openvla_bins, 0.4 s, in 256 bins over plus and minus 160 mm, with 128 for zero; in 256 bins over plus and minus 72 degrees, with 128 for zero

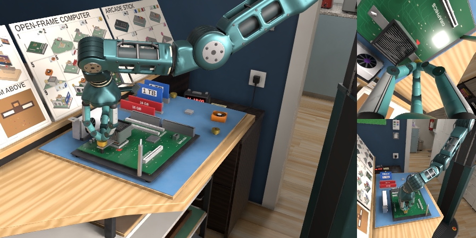R -200 40 1031, -7 91 41, -8 40 -91, 0, tips 0 -8 153, 6 3 153, -5 3 153. Base. Camera 563, 7 -91 -41

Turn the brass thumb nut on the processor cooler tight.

128 127 128 128 128 128 23 128 129 127 125 127 126 130 127 126 128 128 128
